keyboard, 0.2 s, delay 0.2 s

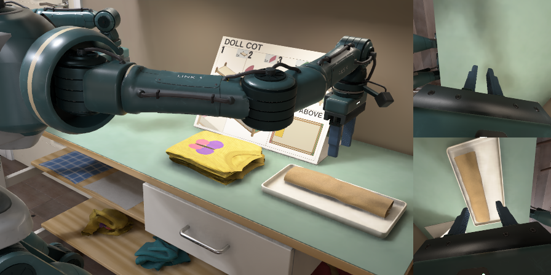R 300 428 905, 0 100 0, -62 0 -78, 60. L -281 443 1324, -1 100 1, 64 0 77, 21. Base. Camera 568, 1 41 91, 100 -1 0

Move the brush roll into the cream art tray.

-
